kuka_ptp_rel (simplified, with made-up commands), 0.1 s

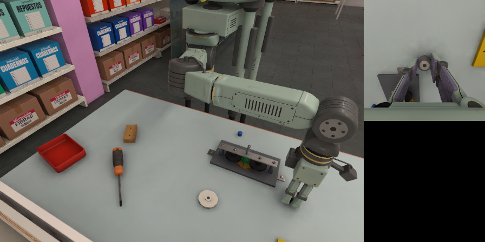R joints -17 102 -90 74 -79 93 -6, 581 496 25, 1 0 -100, 99 13 1, 29. Torso joints 597. Base. Camera 1002 440 520, -64 -45 -63, -57 82 0

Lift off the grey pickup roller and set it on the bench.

PTP_REL {A1 -0.02, A2 -0.04, A3 -0.02, A4 -0.01, A5 -0.05, A6 -0.06, A7 -0.01}
GRIP(44.3)
